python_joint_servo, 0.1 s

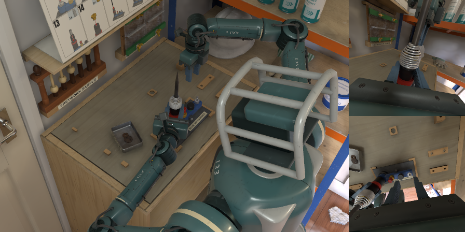R joints 115 59 -107 100 -76 93 38, 453 -308 1075, -1 0 -100, 2 -100 0, 36. L joints 53 16 -81 108 -7 -28 62, 429 -182 1030, 47 -88 -9, -88 -47 0, 34. Torso joints 419. Base. Camera -122 599 2101, 38 -53 -76, -79 -61 4
right.servo_j([2.013, 1.030, -1.870, 1.745, -1.328, 1.620, 0.671])
right.gripper.move(0.036)
left.servo_j([0.930, 0.281, -1.409, 1.883, -0.117, -0.487, 1.078])
left.gripper.move(0.034)
torso.move(0.419)
base.move(0.000, 0.000, 0.000)

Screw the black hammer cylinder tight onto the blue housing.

right.servo_j([2.013, 1.032, -1.870, 1.745, -1.327, 1.621, 0.669])
left.servo_j([1.200, 0.334, -1.603, 1.716, 0.114, 0.024, 1.084])
left.gripper.move(0.026)
